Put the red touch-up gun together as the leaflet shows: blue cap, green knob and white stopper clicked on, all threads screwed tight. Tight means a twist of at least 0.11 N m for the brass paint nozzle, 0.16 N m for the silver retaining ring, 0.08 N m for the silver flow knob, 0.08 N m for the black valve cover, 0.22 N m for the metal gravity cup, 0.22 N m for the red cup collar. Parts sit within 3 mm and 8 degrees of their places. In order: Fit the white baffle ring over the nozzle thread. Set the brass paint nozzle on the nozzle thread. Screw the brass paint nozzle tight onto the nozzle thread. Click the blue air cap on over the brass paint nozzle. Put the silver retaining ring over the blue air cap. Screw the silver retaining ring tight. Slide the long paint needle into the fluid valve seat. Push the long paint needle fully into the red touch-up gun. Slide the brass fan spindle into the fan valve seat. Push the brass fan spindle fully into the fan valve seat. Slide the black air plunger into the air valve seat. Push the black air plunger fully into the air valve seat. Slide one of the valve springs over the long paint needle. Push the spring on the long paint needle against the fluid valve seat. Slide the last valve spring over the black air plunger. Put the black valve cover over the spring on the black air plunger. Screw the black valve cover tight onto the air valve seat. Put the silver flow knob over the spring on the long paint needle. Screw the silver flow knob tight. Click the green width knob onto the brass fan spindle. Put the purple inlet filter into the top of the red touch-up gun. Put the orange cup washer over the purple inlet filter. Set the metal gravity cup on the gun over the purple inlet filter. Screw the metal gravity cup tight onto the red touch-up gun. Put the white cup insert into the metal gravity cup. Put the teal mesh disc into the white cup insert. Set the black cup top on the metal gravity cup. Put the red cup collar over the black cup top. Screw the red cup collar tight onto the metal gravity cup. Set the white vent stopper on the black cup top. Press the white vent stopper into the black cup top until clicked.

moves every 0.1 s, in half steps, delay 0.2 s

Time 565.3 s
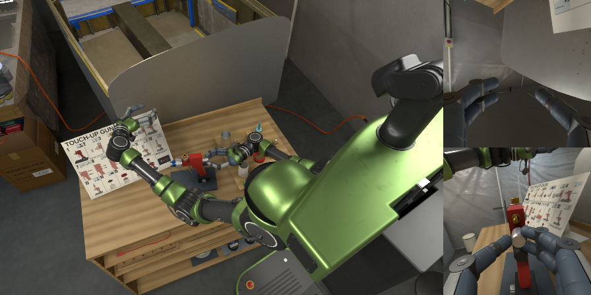C552 R484750430401500487487504599012t500485644i512514646m488515646e599732397 L423701459555511583416504555051t500534645i512467646m488466646e476711354

R504500498596500514500
R504502498617500516500i500502500m500502500
R504502498602500513500i500502500
R503500501565500508500t500499500i500503500m500502500
hold
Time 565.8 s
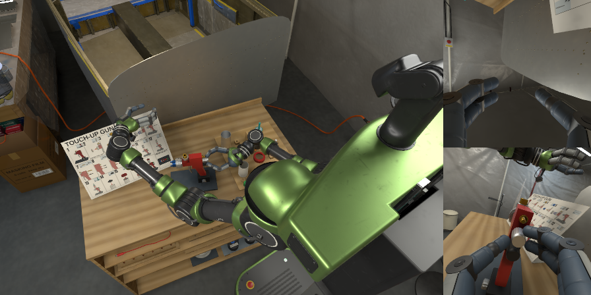C552 R484751430401499487489446584018t500482644i512517646m488518646e602733394 L423701459555511583417504555051t500534645i512467646m488466646e476711354

R503498501t500498501
hold
hold
hold
hold
R503498497
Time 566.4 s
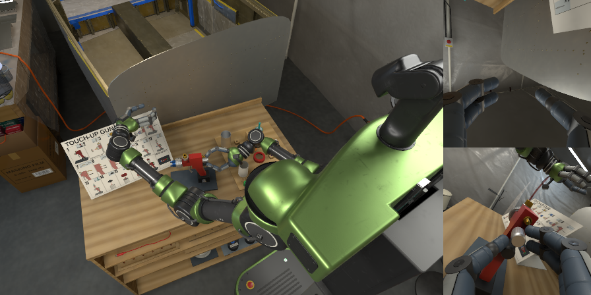C552 R485751430401499487490436576022t500480645i512519646m488519646e603733393 L423701459555511583416504555051t500534645i512467646m488466646e476711354

hold
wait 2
R502498499i500500501
R500500500
hold
hold
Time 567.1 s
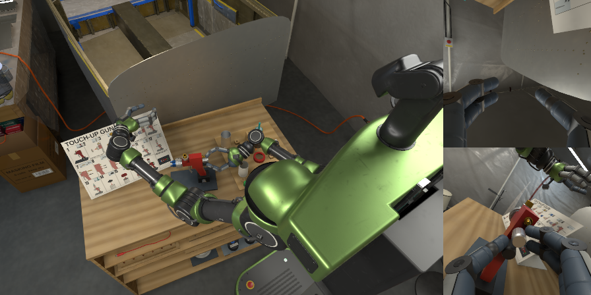C552 R484751430401499487490436577023t500480645i512520647m488519646e603734393 L423701459555511583416504555051t500534645i512467646m488466646e476711354

R502498499
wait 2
Rt500505500i500494499m500496500
hold
R504498498497500499500t500505500i500494500m500496500
R504498498490500498500t500501500i500499500m500499500
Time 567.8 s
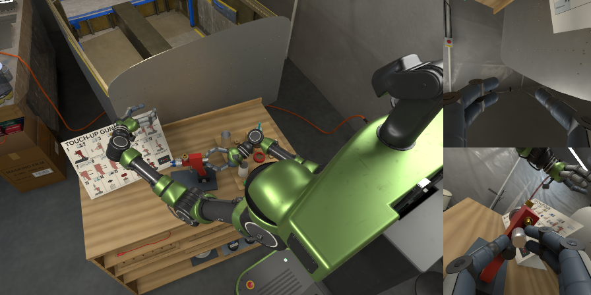C552 R484751430401499487490436577016t500483645i512516647m488517646e602733393 L423701459555511583416504555051t500534645i512467646m488466646e476711354

R504498498458500495500t500507497i500495498m500495498
R504496498423500490500t500514494i500489495m500490496
R504496498393500486500t500518491i500486494m500486494
R504496498388500484500
R504496500416498489500t500516493i500487495m500486495
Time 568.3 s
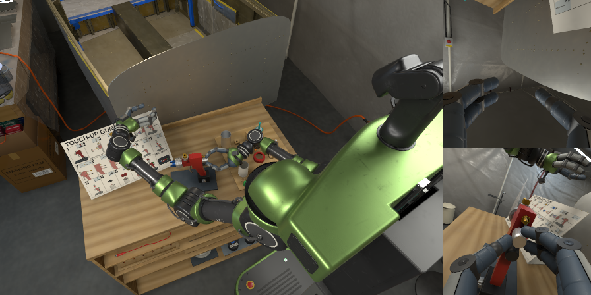C552 R484751429401500487488467594011t500486644i512513646m488515646e601733395 L423701459555511583416504555051t500534645i512467646m488466646e476711354

hold
hold
hold
hold
Rt500512495i500491496m500489496
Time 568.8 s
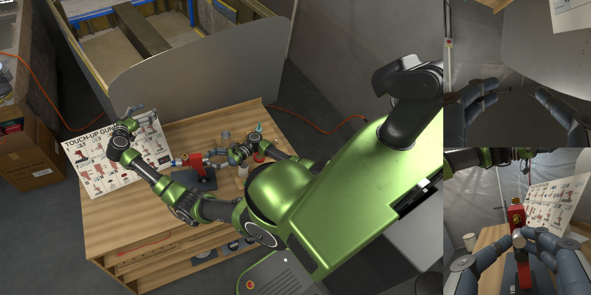C552 R484750429401500486486504599010t500486644i512513646m488515646e599732397 L423701459555511583416504555051t500534645i512467646m488466646e476711354

R504500498507500501500t500504499i500497499m500496499
R504500498540500506500t500499500i500501500m500501500
R504500498579502511500t500498500i500502500m500502500
R504502498609502515500t500497500i500503500m500503500
R504500500614500515500
R503498501584500511500
R503498501546500506500
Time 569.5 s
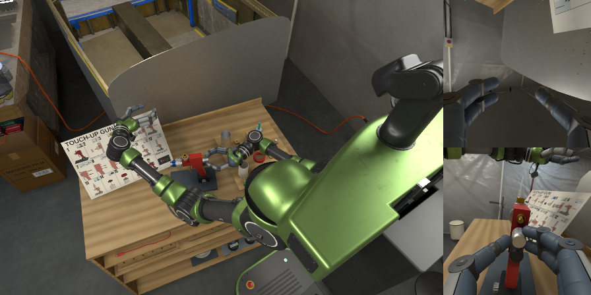C552 R484751429401500487489461591016t500483645i512517646m488517646e602733394 L423701459555511583417504555051t500534645i512467646m488466646e476711354

Rt500499500i500501500
Rt500498500i500502500
hold
R504498498t500499500i500501500
Rt500501501i500499501m500498501
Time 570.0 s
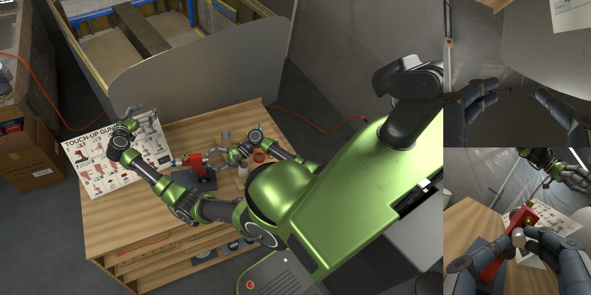C552 R484751430401500487490436576020t500481645i512518646m488518646e602733393 L423701459555511583416504555051t500534645i512467646m488466646e476711354

Rt500503501i500496501m500496501
R502498499498500501500t500504500m500496500
R502498499496500500500t500501499i500499499m500498499
R502498499493500499500t500506498i500496498m500495498
R504498498467500495500t500511495i500492496m500490496
